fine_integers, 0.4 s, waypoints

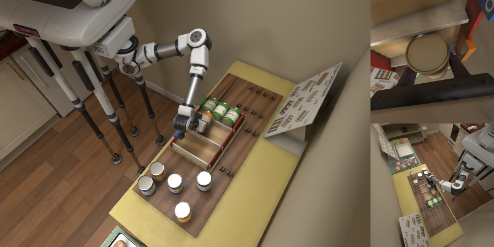R 649 -69 105, 12 64 -76, -98 18 0, 65. Base. Camera 905 -682 1093, -28 48 -83, 91 42 -6
64896,-6934,10484,-16240,19477,5958,6460,0,0,0

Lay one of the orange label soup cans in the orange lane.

64833,-6964,7486,-16234,19474,5948,5491,0,-2,1
